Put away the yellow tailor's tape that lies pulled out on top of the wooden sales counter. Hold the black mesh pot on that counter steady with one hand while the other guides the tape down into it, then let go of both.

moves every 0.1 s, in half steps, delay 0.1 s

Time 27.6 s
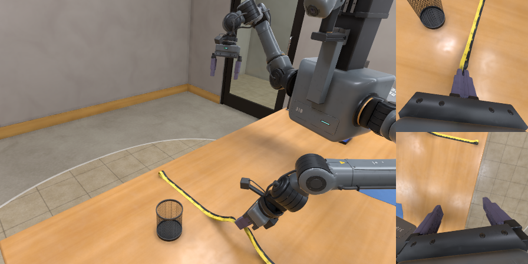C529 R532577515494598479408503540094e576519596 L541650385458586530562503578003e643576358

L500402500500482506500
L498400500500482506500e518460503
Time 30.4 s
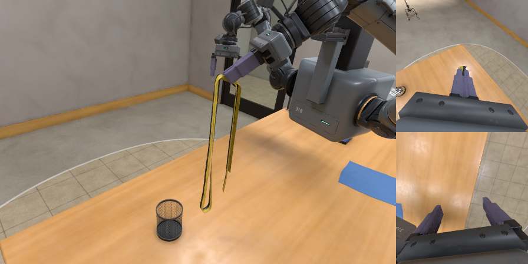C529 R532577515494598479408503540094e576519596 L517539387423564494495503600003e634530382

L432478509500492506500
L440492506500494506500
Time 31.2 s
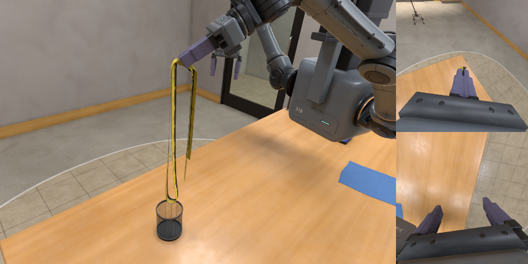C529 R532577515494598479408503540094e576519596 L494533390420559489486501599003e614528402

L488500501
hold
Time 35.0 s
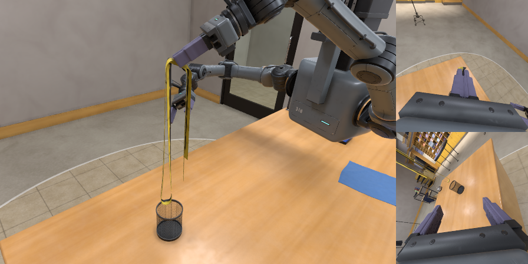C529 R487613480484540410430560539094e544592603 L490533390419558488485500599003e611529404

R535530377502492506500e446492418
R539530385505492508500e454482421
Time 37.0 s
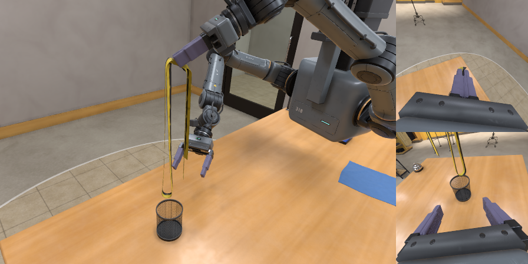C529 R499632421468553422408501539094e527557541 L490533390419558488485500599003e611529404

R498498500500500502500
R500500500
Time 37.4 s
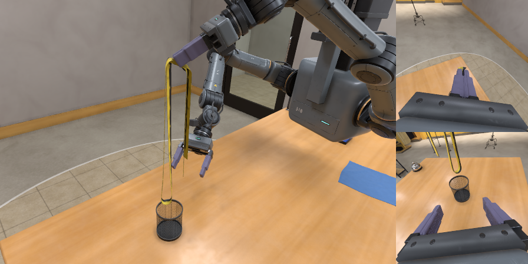C529 R499632421468553422408500538094e528556540 L490533390419558488485500599003e611529404

hold
hold
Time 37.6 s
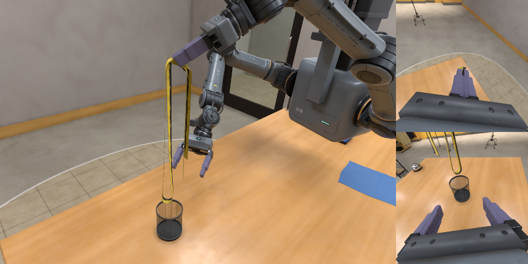C529 R499632421468553422408500538094e528556540 L490533390419558488485500599003e611529404

hold
hold
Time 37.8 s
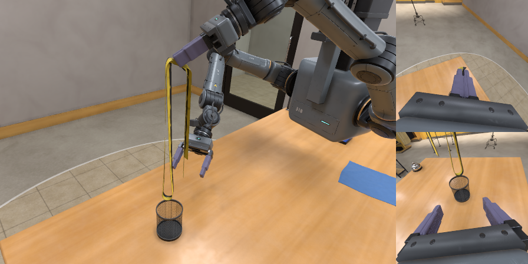C529 R499632421468553422408500538094e528556540 L490533390419558488485500599003e611529404

hold
hold
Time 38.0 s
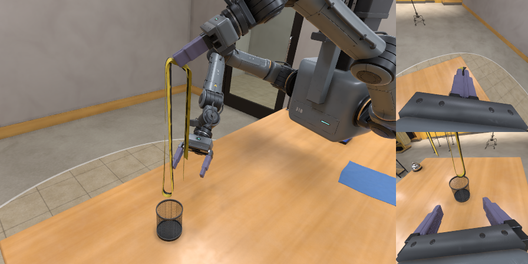C529 R499632421468553422408500538094e528556540 L490533390419558488485500599003e611529404

hold
hold
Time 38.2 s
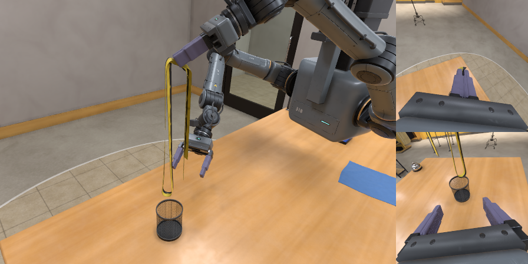C529 R499632421468553422408500538094e528556540 L490533390419558488485500599003e611529404

hold
hold
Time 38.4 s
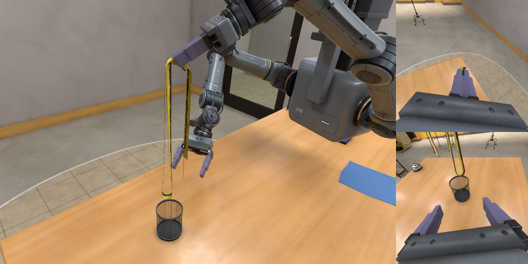C529 R499632421468553422408500538094e528556540 L490533390419558488485500599003e611529404

hold
hold
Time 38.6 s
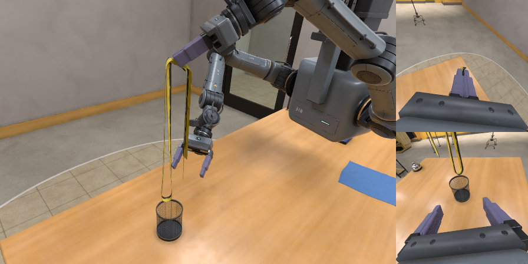C529 R499632421468553422408500538094e528556540 L490533390419558488485500599003e611529404

hold
hold
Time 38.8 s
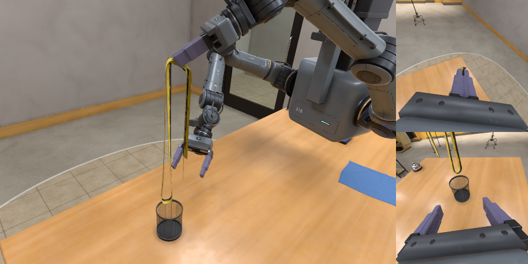C529 R499632421468553422408500538094e528556540 L490533390419558488485500599003e611529404

hold
hold
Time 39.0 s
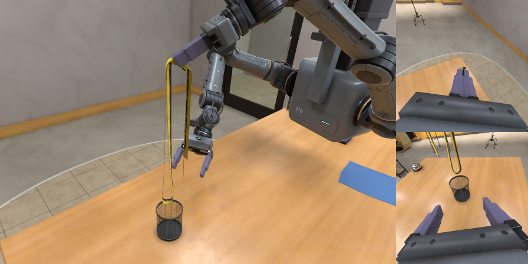C529 R499632421468553422408500538094e528556540 L490533390419558488485500599003e611529404

hold
hold
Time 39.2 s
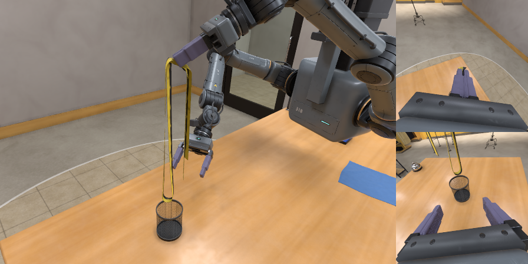C529 R499632421468553422408500538094e528556540 L490533390419558488485500599003e611529404

hold
hold
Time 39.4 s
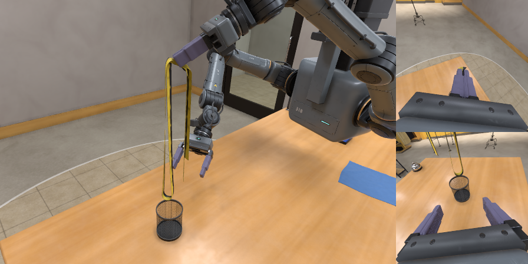C529 R499632421468553422408500538094e528556540 L490533390419558488485500599003e611529404

hold
hold
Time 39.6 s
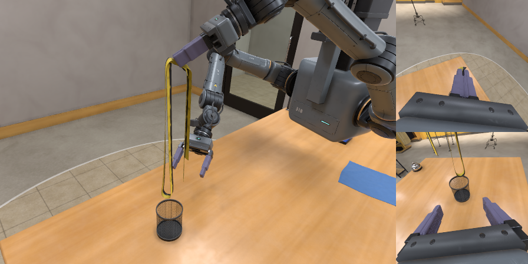C529 R499632421468553422408500538094e528556540 L490533390419558488485500599003e611529404

hold
hold
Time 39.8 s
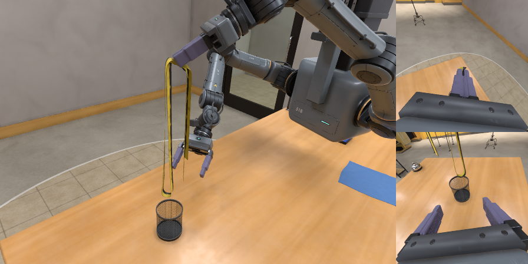C529 R499632421468553422408500538094e528556540 L490533390419558488485500599003e611529404

hold
hold
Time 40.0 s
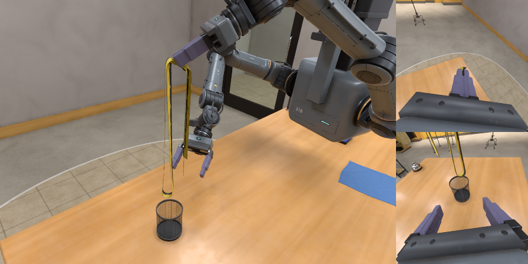C529 R499632421468553422408500538094e528556540 L490533390419558488485500599003e611529404

hold
hold
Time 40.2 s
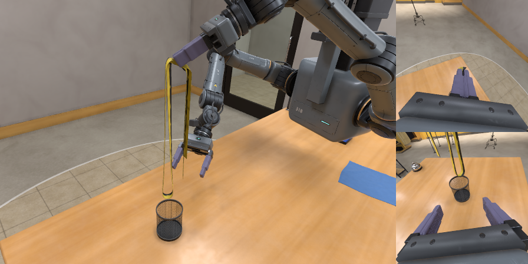C529 R499632421468553422408500538094e528556540 L490533390419558488485500599003e611529404

hold
hold
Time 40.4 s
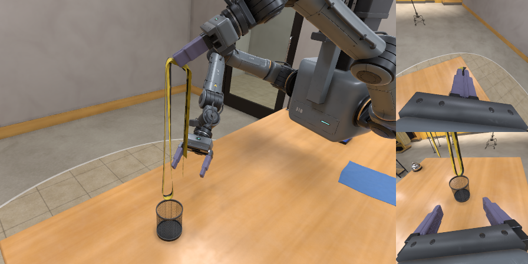C529 R499632421468553422408500538094e528556540 L490533390419558488485500599003e611529404

hold
hold
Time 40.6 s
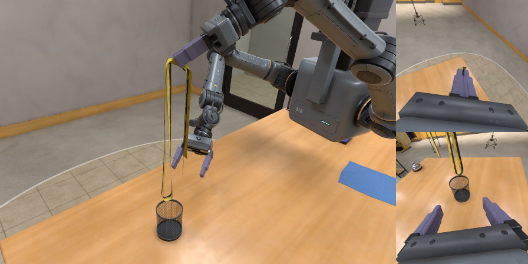C529 R499632421468553422408500538094e528556540 L490533390419558488485500599003e611529404

hold
hold
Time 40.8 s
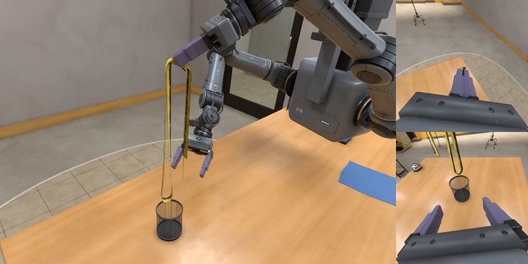C529 R499632421468553422408500538094e528556540 L490533390419558488485500599003e611529404

hold
hold
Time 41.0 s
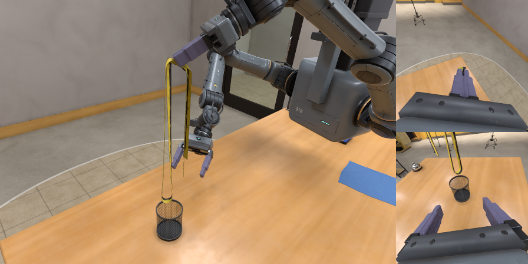C529 R499632421468553422408500538094e528556540 L490533390419558488485500599003e611529404

hold
hold
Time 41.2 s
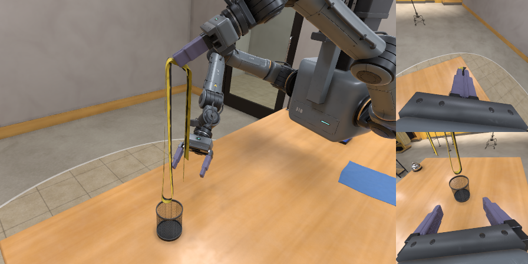C529 R499632421468553422408500538094e528556540 L490533390419558488485500599003e611529404

hold
hold
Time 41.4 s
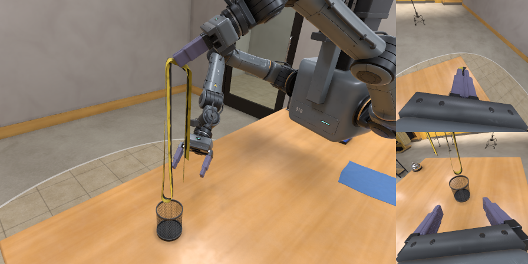C529 R499632421468553422408500538094e528556540 L490533390419558488485500599003e611529404

hold
hold
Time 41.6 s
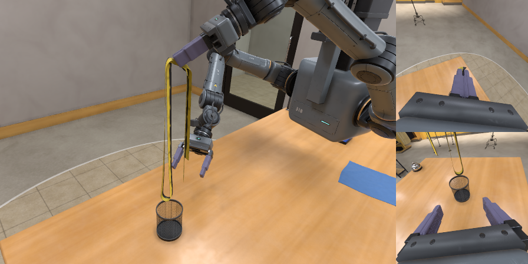C529 R499632421468553422408500538094e528556540 L490533390419558488485500599003e611529404

hold
hold
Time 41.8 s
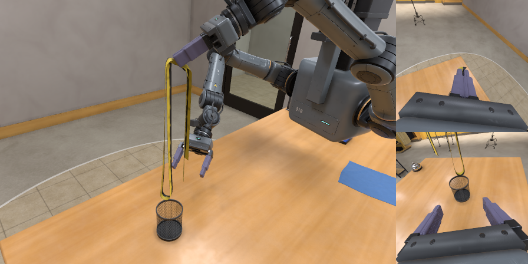C529 R499632421468553422408500538094e528556540 L490533390419558488485500599003e611529404

hold
hold
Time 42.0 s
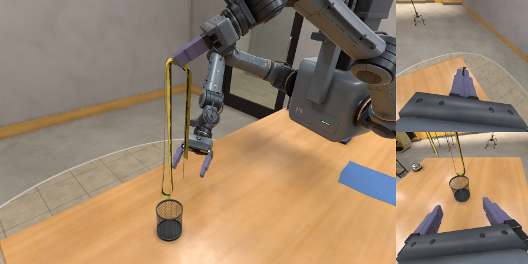C529 R499632421468553422408500538094e528556540 L490533390419558488485500599003e611529404

hold
hold
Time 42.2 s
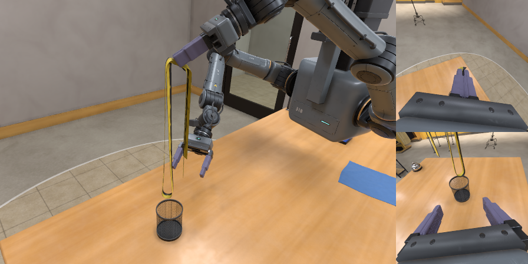C529 R499632421468553422408500538094e528556540 L490533390419558488485500599003e611529404

hold
hold
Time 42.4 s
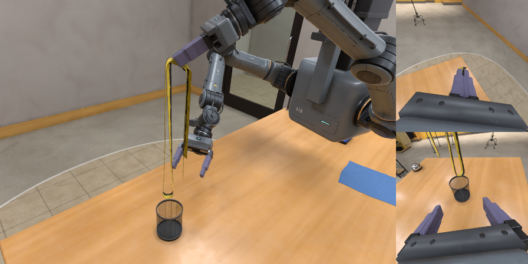C529 R499632421468553422408500538094e528556540 L490533390419558488485500599003e611529404

hold
hold
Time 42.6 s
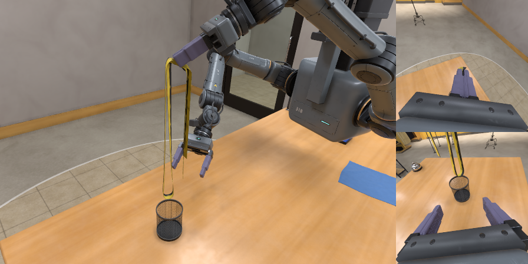C529 R499632421468553422408500538094e528556540 L490533390419558488485500599003e611529404

hold
hold
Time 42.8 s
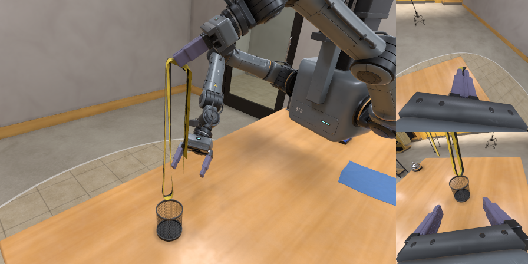C529 R499632421468553422408500538094e528556540 L490533390419558488485500599003e611529404

hold
hold
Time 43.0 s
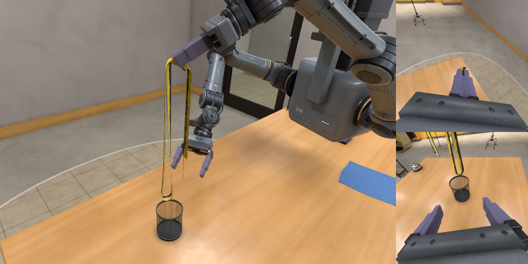C529 R499632421468553422408500538094e528556540 L490533390419558488485500599003e611529404

hold
R497514492498498500500e492524499
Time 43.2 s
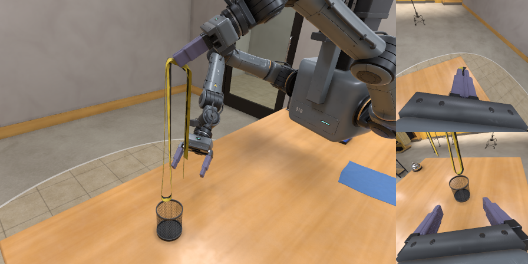C529 R499632421468553422408500538094e528556540 L490533390419558488485500599003e611529404

R495530480494496500500e486550497 L502500498
R489544467490496503500e483576491
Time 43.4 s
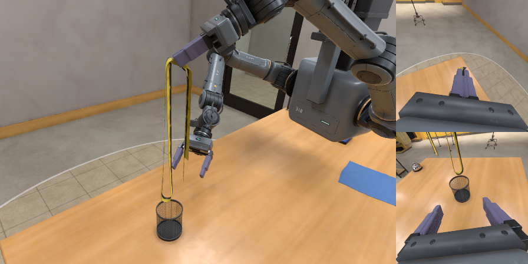C529 R498633420468553421407500538094e527558540 L490533390419558488485500599003e611529404

R483548455488494505500e486584479 L504500498
R478546444486494505500e495574460
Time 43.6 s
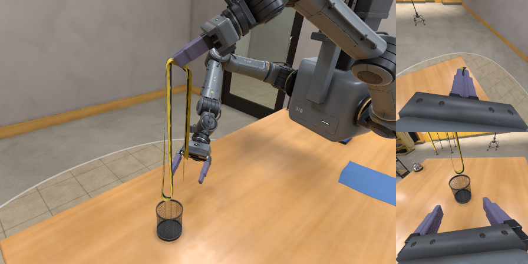C529 R497638416469550419407500536094e525566539 L490533390419558488485500599003e611529404

R477540436486494505500e504562444 L502498498
R477536434486492505500e509558439 L502500496
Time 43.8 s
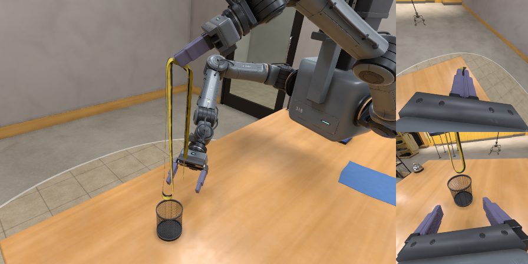C529 R495642412470547417406500534094e524574535 L491533390419558488485500599003e612529403

R477530436486492505500 L504500496
R480524441488494503500 L504500498
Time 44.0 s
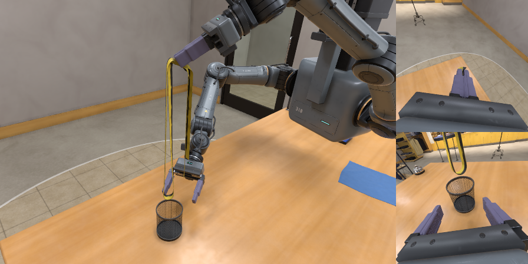C529 R492647403472541413405500531094e526581528 L491533390419558488485500599003e612529403

R484520445490496503500 L504498498
R486518453494498502500
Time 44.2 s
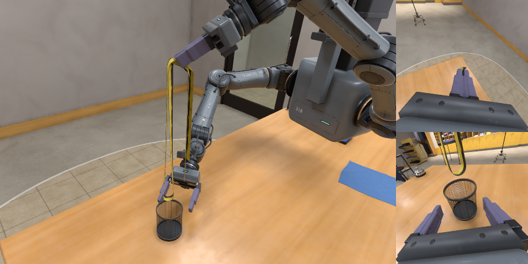C529 R490650396474537411404501529094e527587522 L491533389419558488485500599003e612529402

R487516459496498502500 L502500498
R489512467
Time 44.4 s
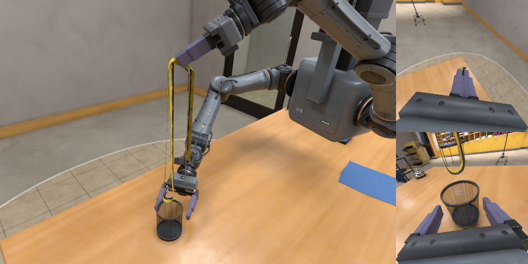C529 R489652392474535410404501528094e530592516 L492533389419558488485500599003e613529402

R492510475
R497506486
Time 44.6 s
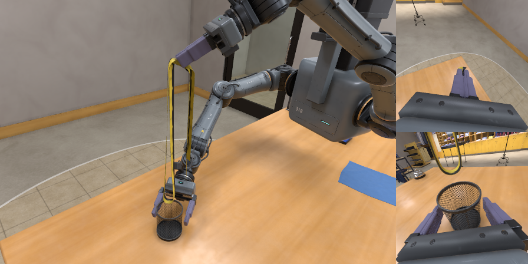C529 R487654387475533409404500527094e532595512 L492533389419558488485500599003e613529402

hold
R498500500
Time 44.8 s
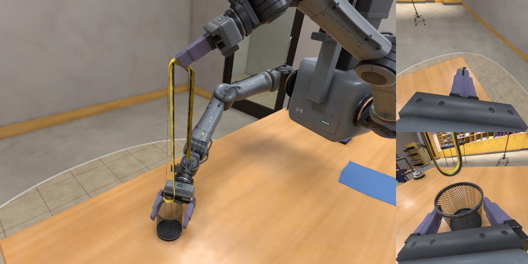C529 R487655385475533409404500527094e534597510 L492533389419558488485500599003e613529402

R498500500500500500482
hold
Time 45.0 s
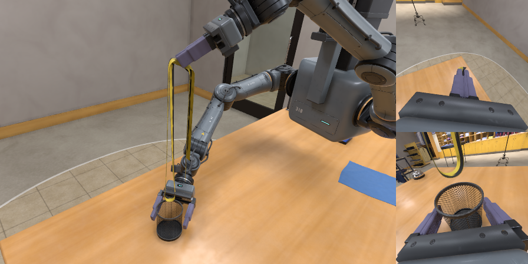C529 R487655385475533409404500527094e534597510 L492533389419558488485500599003e613529402

hold
hold
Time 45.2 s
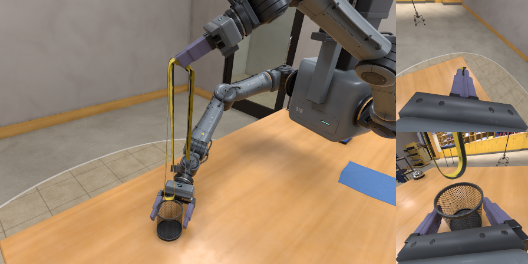C529 R486655385475533409404500527093e534597509 L492533389419558488485500599003e613529402

hold
hold
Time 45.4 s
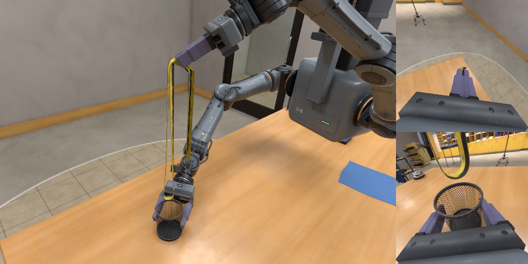C529 R486655385475533409404500527080e534597509 L492533389419558488485500599003e613529402

hold
hold
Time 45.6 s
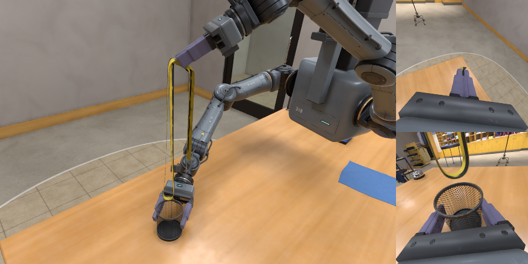C529 R486655385475533409404500527080e534597509 L492533389419558488485500599003e613529402

hold
hold
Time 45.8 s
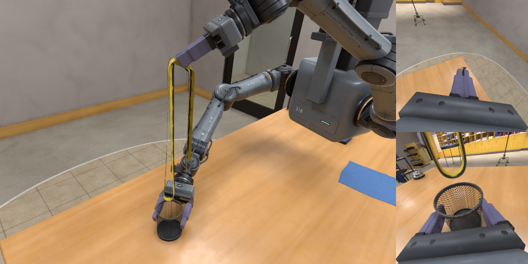C529 R486655385475533409404500527080e534597509 L492533389419558488485500599003e613529402

hold
hold
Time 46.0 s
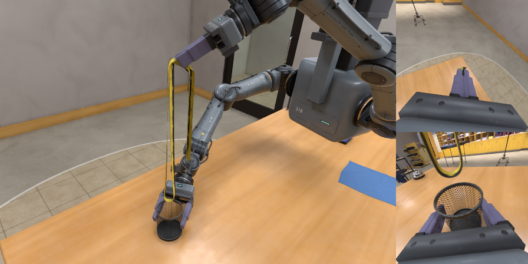C529 R486655385475533409404500527080e534597509 L492533389419558488485500599003e613529402

hold
hold
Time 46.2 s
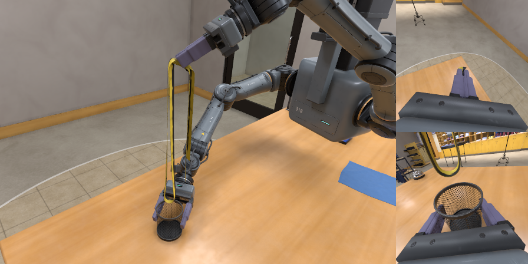C529 R486655385475533409404500527080e534597509 L492533389419558488485500599003e613529402

hold
hold
